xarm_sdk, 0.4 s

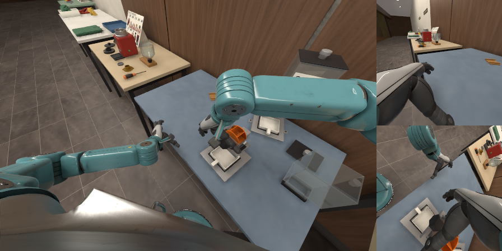R 379 -17 220, -5 -48 -87, 53 73 -43, 96, tips 15 -29 113, 21 122 114, 4 122 115. L 468 208 59, 54 -39 -75, -64 -77 -5, 96, tips 15 36 106, 21 -130 107, 4 -130 108. Base. Camera 137 22 587, 60 17 -78, 28 -96 0
right.set_servo_cartesian([378.6, -16.8, 220.2, -153.8, 12.7, 150.0])
right.set_gripper_position(850)
right.move_thumb(15.0, -28.6, 113.4)
right.move_index(21.3, 121.6, 114.1)
right.move_middle(4.2, 122.5, 115.0)
left.set_servo_cartesian([468.4, 208.2, 58.7, -175.9, -41.7, -42.3])
left.set_gripper_position(850)
left.move_thumb(15.2, 36.3, 106.5)
left.move_index(21.1, -129.8, 107.1)
left.move_middle(3.7, -130.0, 108.5)
base.move(0.0, 0.0, 0.0)

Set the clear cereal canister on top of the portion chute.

right.set_servo_cartesian([367.3, -78.6, 273.4, -160.4, 9.8, 171.0])
right.move_thumb(15.0, -26.4, 114.3)
right.move_index(21.3, 118.5, 116.0)
right.move_middle(4.2, 119.5, 117.3)
left.set_servo_cartesian([468.4, 207.3, 59.0, -175.9, -41.6, -42.4])
left.move_thumb(15.3, 36.8, 106.1)
left.move_index(21.2, -129.8, 107.1)
left.move_middle(4.5, -129.9, 108.7)
base.move(-0.2, -0.1, 0.0)
